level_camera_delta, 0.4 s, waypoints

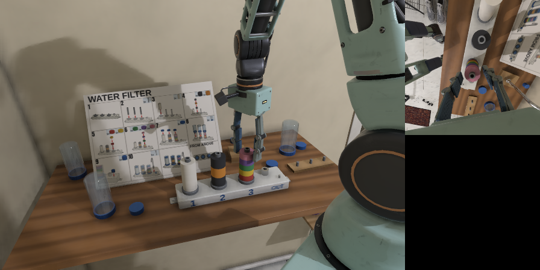R 106 371 604, 0 100 0, -65 0 76, 58. Base. Camera 1367, -2 47 88, 100 5 0

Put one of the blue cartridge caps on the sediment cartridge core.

R499489499500500500502 B500500500
